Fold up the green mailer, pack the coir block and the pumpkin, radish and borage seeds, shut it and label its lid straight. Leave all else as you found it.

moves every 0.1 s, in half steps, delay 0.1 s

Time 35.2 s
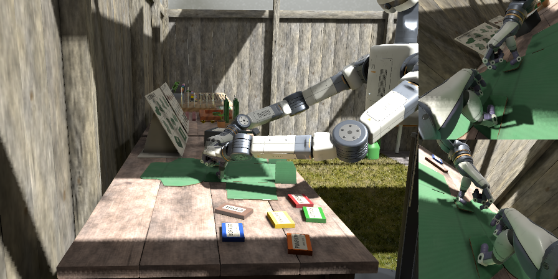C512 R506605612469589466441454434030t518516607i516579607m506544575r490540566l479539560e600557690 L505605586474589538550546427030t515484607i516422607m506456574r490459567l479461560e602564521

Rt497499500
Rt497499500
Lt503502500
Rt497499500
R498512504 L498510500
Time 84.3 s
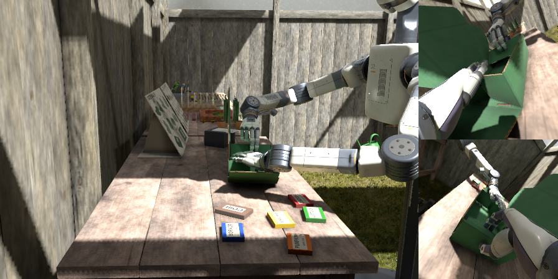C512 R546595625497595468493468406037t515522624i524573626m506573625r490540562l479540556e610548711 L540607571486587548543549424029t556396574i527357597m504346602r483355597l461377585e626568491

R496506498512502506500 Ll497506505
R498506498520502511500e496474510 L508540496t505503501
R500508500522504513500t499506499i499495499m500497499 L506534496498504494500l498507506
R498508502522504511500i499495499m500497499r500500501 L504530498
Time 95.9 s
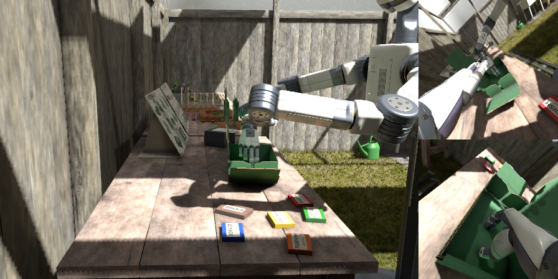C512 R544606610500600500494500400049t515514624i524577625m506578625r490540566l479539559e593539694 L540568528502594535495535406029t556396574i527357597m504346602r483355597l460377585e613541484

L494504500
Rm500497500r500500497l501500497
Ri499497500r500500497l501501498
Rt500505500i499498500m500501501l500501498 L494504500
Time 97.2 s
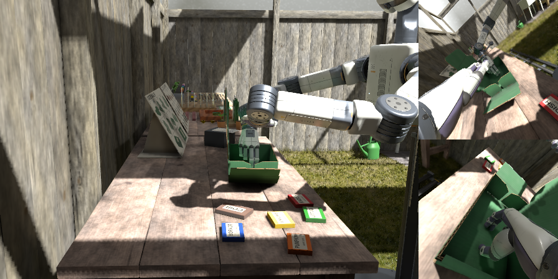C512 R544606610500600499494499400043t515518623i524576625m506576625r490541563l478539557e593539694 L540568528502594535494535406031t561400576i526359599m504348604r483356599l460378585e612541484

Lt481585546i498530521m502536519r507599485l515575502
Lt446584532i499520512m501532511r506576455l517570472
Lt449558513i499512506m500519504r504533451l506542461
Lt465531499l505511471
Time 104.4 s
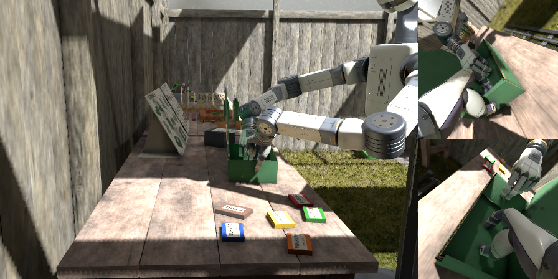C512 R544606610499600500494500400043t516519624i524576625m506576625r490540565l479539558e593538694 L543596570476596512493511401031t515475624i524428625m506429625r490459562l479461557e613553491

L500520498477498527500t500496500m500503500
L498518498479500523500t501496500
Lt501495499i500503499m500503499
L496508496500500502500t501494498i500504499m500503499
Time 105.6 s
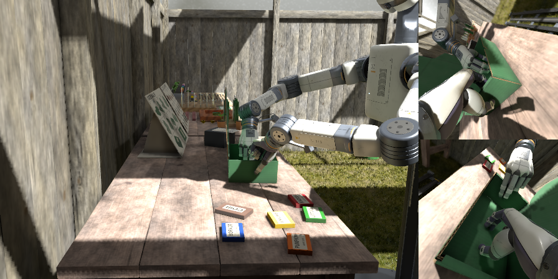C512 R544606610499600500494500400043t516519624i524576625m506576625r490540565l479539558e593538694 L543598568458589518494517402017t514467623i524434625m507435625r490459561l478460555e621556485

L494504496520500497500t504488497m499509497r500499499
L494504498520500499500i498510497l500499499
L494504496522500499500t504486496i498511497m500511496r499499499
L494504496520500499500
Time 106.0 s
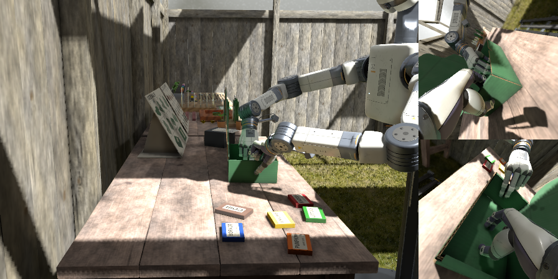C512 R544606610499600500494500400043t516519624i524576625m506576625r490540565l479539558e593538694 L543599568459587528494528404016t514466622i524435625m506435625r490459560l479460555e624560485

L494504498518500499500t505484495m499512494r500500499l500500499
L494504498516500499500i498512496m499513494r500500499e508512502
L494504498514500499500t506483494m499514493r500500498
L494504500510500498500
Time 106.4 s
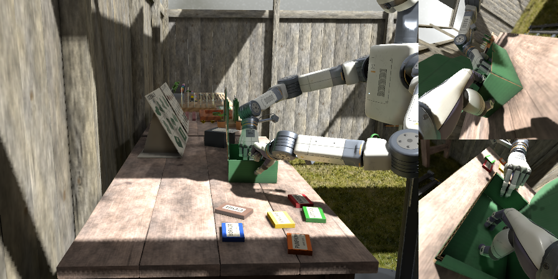C512 R544606610499600500494500400043t516519624i524576625m506576625r490540565l479539558e593538694 L543599567460582540494541409014t513465622i524436625m506435626r490458559l478459553e627563486

L494504500508500498500t506482494i498513495m499516492r500499499l500500499
L494504500506500498500t507481494i498514495r500499499
Lt507480493m499517491l500499499
hold
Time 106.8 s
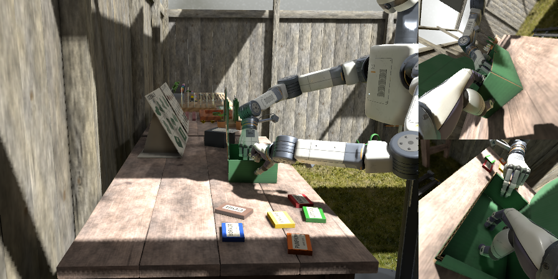C512 R544606610499600500494500400043t516519624i524576625m506576625r490540565l479539558e593538694 L543599567460580544494546411014t513464622i524436625m507435626r490458558l478459553e628565486

Lt508479491i498516494m498519490r500500499
hold
Lt506483494i498512496m499515493l500500499
L496502504494500500500t502494499i499504499m501505498l500500499
L496502506486500499500t500501500i500499500m501499500r500500501l500500501
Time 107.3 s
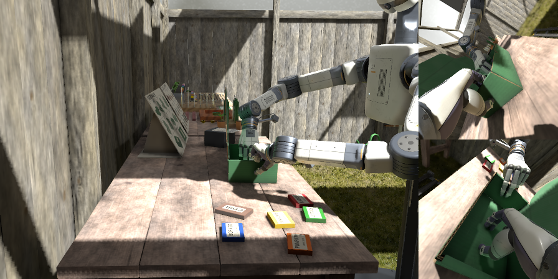C512 R544606610499600500494500400043t516519624i524576625m506576625r490540565l479539558e593538694 L543599567460580544494546411014t513464622i524436625m506435626r490457557l478458552e628565486

L496502508476500501500t500503500i500497500m500497500r500500501l500500501
L496504510470500501500
L496504510466500501500
L496506508466500501500
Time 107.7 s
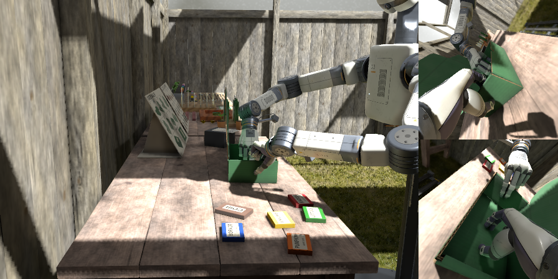C512 R544606610499600500494500400043t516519624i524576625m506576625r490540565l479539558e593538694 L543598568459586532494532405021t513468622i524432626m507432626r490458557l477458552e624560485

L496506506466500501500t500499500
L496504508466500503500
L496504508466500503500
L496504508466500501500t500498500
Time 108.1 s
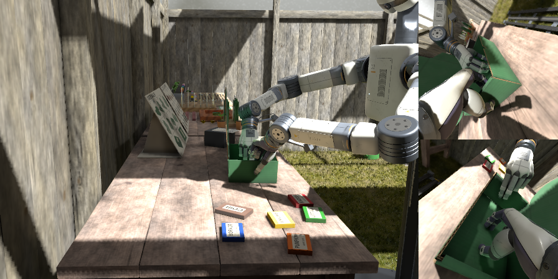C512 R544606610499600500494500400043t516519624i524576625m506576625r490540565l479539558e593538694 L543599568458590511494509401022t513469622i524431626m507431626r490458557l477458552e618554485

L496504504478500499500i499502500
hold
L496504500t499496499i499502499
L496504500500500500500t501504501m499506499r500502509l501503507
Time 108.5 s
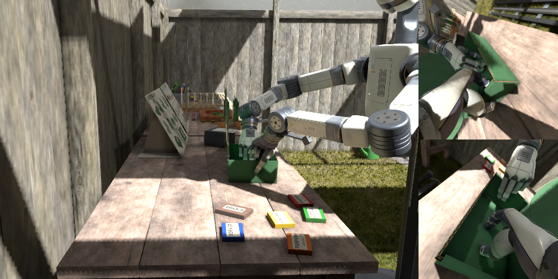C512 R544606610499600500494500400043t516519624i524576625m506576625r490540565l479539558e593538694 L543599569458590496494493400023t513469623i523432626m507431626r490458557l477458552e614551488

Li500501500
Li500499500m499506499
Lt501496500i500502500m500502499r500500502
Lt502483496i499508498m500507497r500500498l501499499
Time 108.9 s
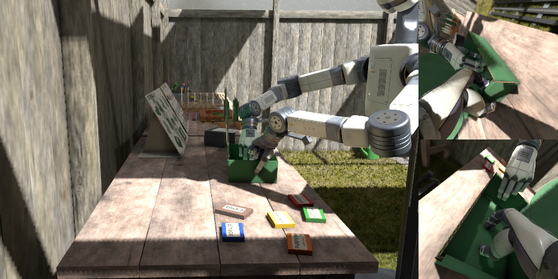C512 R544606610499600500494500400043t516519624i524576625m506576625r490540565l479539558e593538694 L543599569457590496494493400024t514473624i523432625m506435625r490460566l478461559e614551488

Lt503473490i499514496m499513494r500500497l501499497
Lt503472488i499514495m499514493r500500497
Lt503472488i499515495m499516493r500500497l501500498
Lt503473489r500500497l500500498
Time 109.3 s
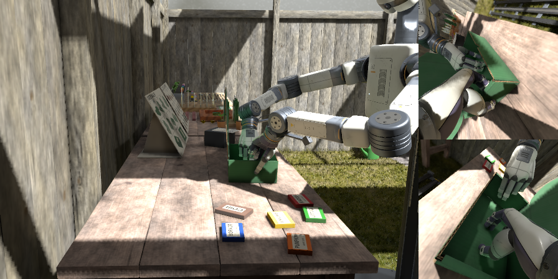C512 R544606610499600500494500400043t516519624i524576625m506576625r490540565l479539558e593538694 L543599569457590496494493400017t515468623i523434625m506436625r490460563l479460557e614551488

L496502500508500498500t502480493i499510497m500512495r500500497l500500498
L496502500514500499500t502479492i498511497m500512495r500500497l500500498
L496502496520500499500t502480493i498509498r500500497l500499498e519506487
L496502496524500499500t502482494m499510496l500499498
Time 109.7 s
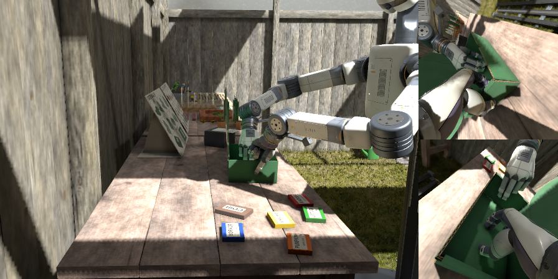C512 R544606610499600500494500400043t516519624i524576625m506576625r490540565l479539558e593538694 L543599568458591500494497400017t515468623i524435625m506437625r490460560l479460554e615552487

L494504496526500499500m499511496r500499498l500499498
L494504496524500499500
L494504496522500497500t503480492i499511496m499513494r500499499l500499499
L494504498522500497500t504477491i499512496m499515493r499499499l500499499
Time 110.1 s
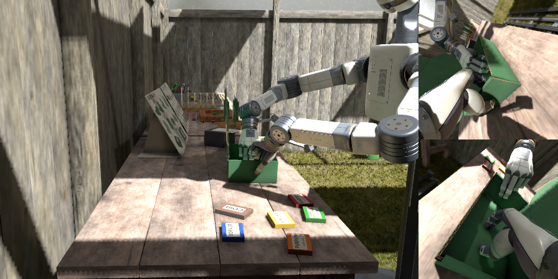C512 R544606610499600500494500400043t516519624i524576625m506576625r490540565l479539558e593538694 L543599568458590514494513401016t514467623i523435625m507436626r490459558l478459552e620554484

L496504498520500499500t505475489i499514495m499517491
L496502498520500499500t505476490r499499499
L496502498520500499500r500499499
L496502498522500499500m498518491
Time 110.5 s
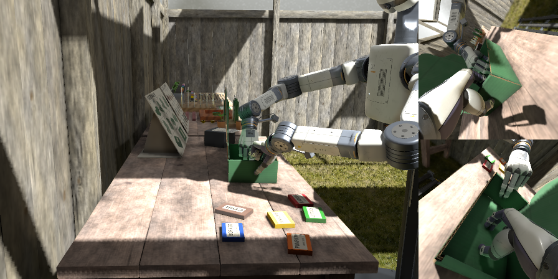C512 R544606610499600500494500400043t516518624i524576625m506576625r490540565l479539558e593538694 L543599568459587528495528404014t513465622i524436625m507436626r490458556l478458551e623558484

L496502498520500499500
L496502500518502499500
L496500500514502499500t506479492m498519490r500499500
L496500500512500498500e506508502
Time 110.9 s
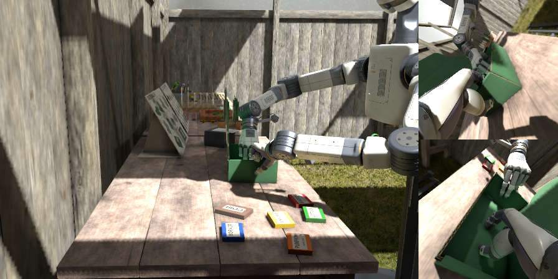C512 R544606610499600500494500400043t516518624i524576625m506576625r490540565l479539558e593538694 L542599567460583539495540409012t513463621i524437625m507436626r490457556l478458551e627562485

L496500502510500498500
L496500502508500500500
hold
Lt507480492i498509496
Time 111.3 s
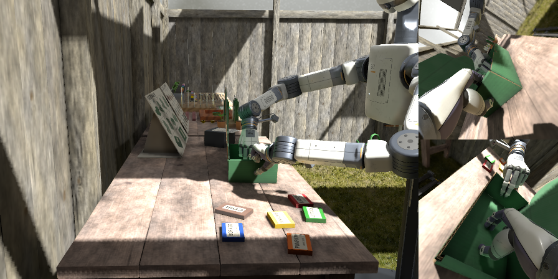C512 R544606610499600500494500400043t516518624i524576625m506576625r490540565l479539558e593538694 L542599567460581544495546411009t513462621i524439624m507437626r490457556l478458551e628564486

hold
hold
hold
hold
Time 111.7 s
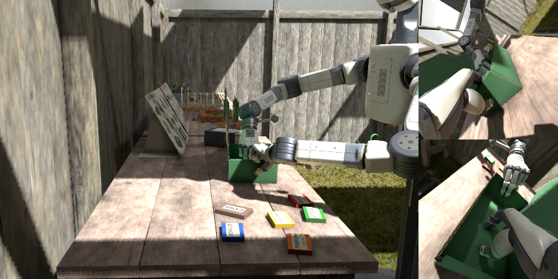C512 R544606610499600500494500400043t516518624i524576625m506576625r490540565l479539558e593538694 L542599567460580544495546411007t514462621i523441623m507439625r490457556l478458551e628564486

Lt507481492i499505498
L498500506494500500500
L498500508478500499500
L498500510466500501500
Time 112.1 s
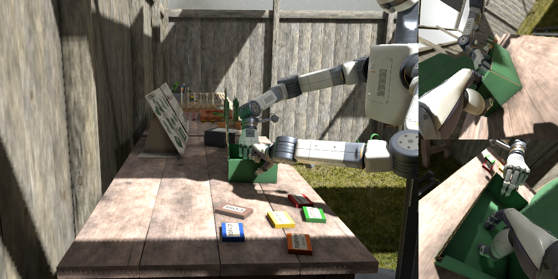C512 R544606610499600500494500400043t516518624i524576625m506576625r490540565l479539558e593538694 L542599567460581542495544410005t514461621i522442622m507440624r490457556l478458551e628564485

L498500510460500502500
L498506510466500503500
L498512508474500501500t506478491i499507499m499516492
L498516506480500499500
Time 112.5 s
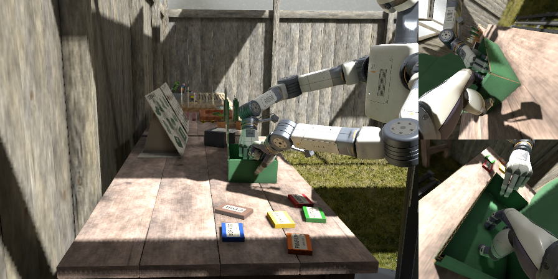C512 R544606610499600500494500400043t516518624i524576625m506576625r490540565l479539558e593538694 L542599567458588521494520402004t515462622i522443622m507442623r490457556l478458551e622556484

L498522504480500499500e482484503
L500528502484500499500t503488496i500503499m497507496
L500532502t499500500i500499500m499500500
L498536502i500499499m499499500
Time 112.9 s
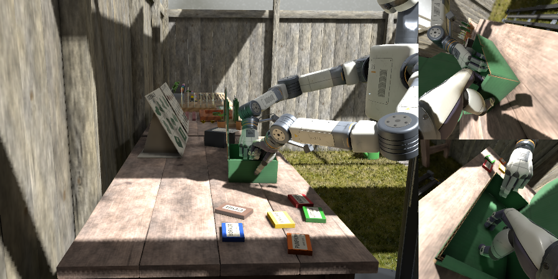C512 R544606610499600500494500400043t515519624i524576625m506576625r490540565l479539558e593538694 L542599567457589512494510401004t515463622i522444623m509443623r490457556l478458551e618552484

L498536502
L498536500t501497499
Li500502500
Lt501502501i501492503m499497502r500503511l501503509
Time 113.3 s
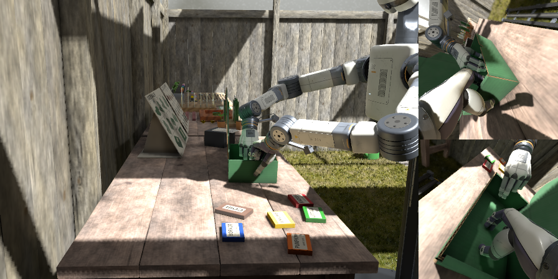C512 R544606610499600500494500400043t515519624i524576625m506576625r490540565l479539558e593538694 L542600568456589512494510401008t514466623i522443622m508442623r490456555l478458551e618553485

Lt501498500i501493502m499499501r500503510l501503508
L498526498t502493499i501497501m499501500r500502507l501501504
L498514498t502491498m499503499r500499501l501499498
L496508498r500499499
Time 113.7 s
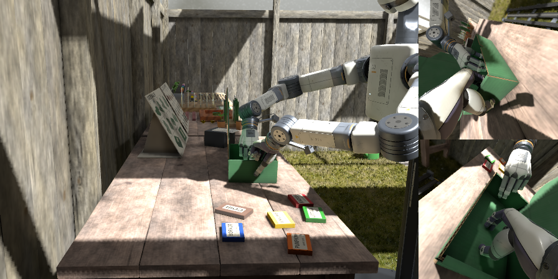C512 R544606610499600500494500400043t515519624i524576625m506576625r490540565l479539558e593539694 L542600568456589512494510401010t515465623i523438624m507442624r490459559l479461557e619553484

L496506500t501494499r500499498l501499498
Lt501496499m500501500l500500498
Lt501498500i500499501m500500501l500500498
Lt501499500i500498501m500499501r500500501l500499499
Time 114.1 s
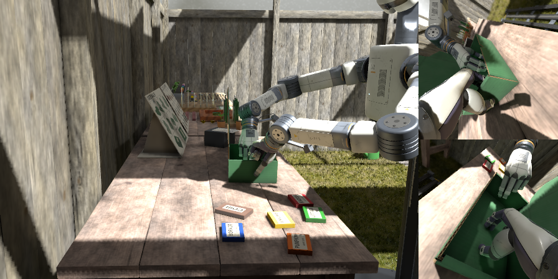C512 R544606610499600500494500400043t516519624i524576625m506576625r490540565l479539558e593538694 L542600567458590511494509401009t514465623i524439624m506442624r490458558l479460554e618552484

R502524506 Lt501500500l500499500
R502502506 L498498502t500499500i500500499r500500501l500500501
R502476506 L498486504t500501500m500500499r500500499
R500434504498506500500t500498500m500501500 L496466502t500502499i500499499m500498499r500500499
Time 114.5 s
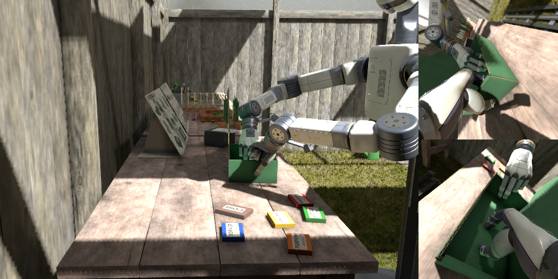C512 R544606610500600500494500400043t515518624i524577625m506576625r490540565l479539558e593538694 L542600568458590511494509401011t515465624i523438625m506441625r490458558l478459554e618552484

R500398502496512504500t500498500i500501500m500501500r500500501l500500501e505446530 L500444500i500501500
R504388510494524506500e514436545 L502424496t500501500
R505394526490534506500 L499414486500498498500t500508501i500495501m500492501r500500502l500500501
R508420556488538504500 L494430458502486492500t500520501i500481501m500480501r500500504l501501503
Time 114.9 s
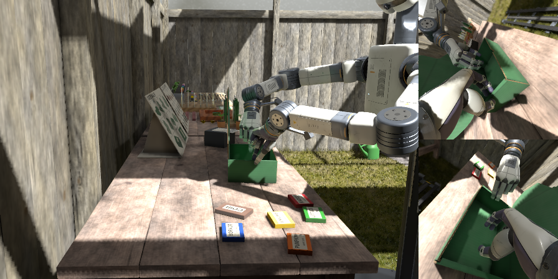C512 R544586612497600497482497402047t515516624i524578625m506578625r490540566l479539559e594529700 L542587567458590511494509401014t514468623i523439624m506439624r490458558l478460554e617548483

R511446584490538504500 L489458427502472488500t500531501i500470501m500471501r500501503
R514468605490538506500 L484488407505464484500t501532501i500467501m500466501l501501503e533474463
R516482609490538506500 L480504403505464484500t501524500i500476500m500473500r499500502l500500502
R516492611490538506500 L472516403505464484500t501515498r499500502l500500502
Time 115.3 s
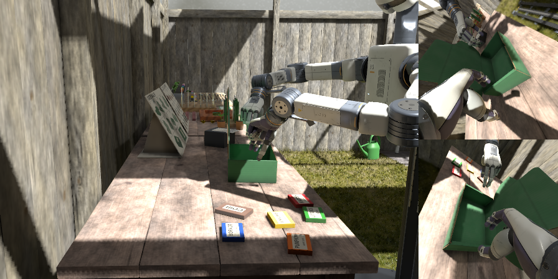C512 R546576629492599491457488411047t515516624i524578625m506578625r490540566l479539559e607523717 L540580552464593506514511402083t515502625i524403627m506404626r490459561l479461558e621542477

R515494613490538506500e601488568 L466518405505462484500t500507498i500494498
R514494605490538506500e596486556 L460518404505462484500r500500502
R514494593490538504500 L458516406503464484500m500499500r500500502
R511496573490538504500 L456516406503464484500
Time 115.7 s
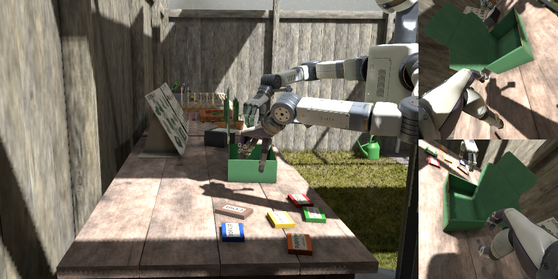C512 R549574648486598487438481424047t515516624i524578625m506578625r490540566l479539559e627521731 L534583535473596501537512408096t515511623i524395624m506394625r490459563l479461559e625540473

R508498550490534506500 L456516408505462484500r500500502
R503500526494522504500 L456518408505462484500r500501501
L458520408503464484500r500501501
R498500500 L461528418503464486500e482494511
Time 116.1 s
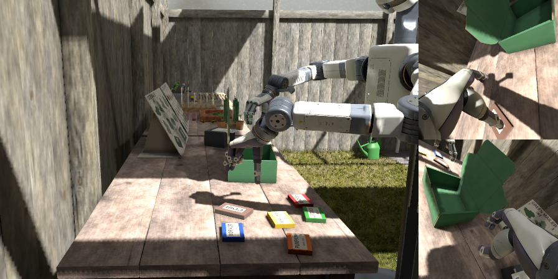C512 R550573659479597484423474442047t515516624i524578625m506578625r490540566l479539559e639520736 L525587514486599499563508423096t515512623i524394624m506394625r490459566l479461559e624540474

L467538433503462486500
L480544457503462484500
L489538482503466486500
L496524496502478492500
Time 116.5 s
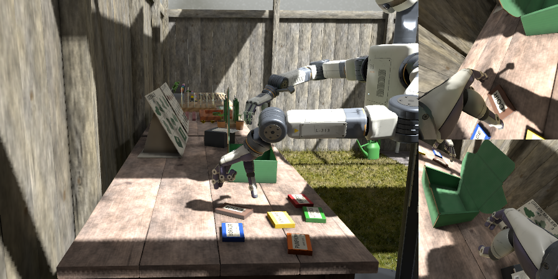C512 R550573659479597485423474442047t515516624i524578625m506578625r490540566l479539559e639520736 L520593502496600499580503440096t515512623i524394624m506394625r490460566l479461559e620540477

hold
hold
L500500500
hold
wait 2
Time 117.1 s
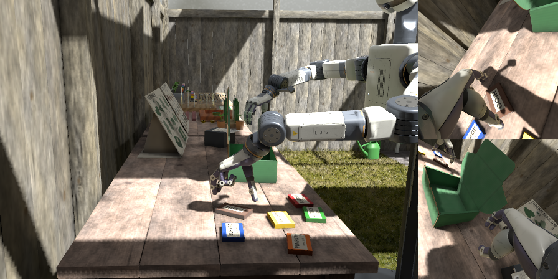C512 R550573659479597485423474442047t515516624i524578625m506578625r490540566l479539559e639520736 L519596502500600500585500448096t515512623i524394624m506394625r490460566l479461559e619540478

R502500502 L502498500
R504500502 L504496500
hold
hold
hold
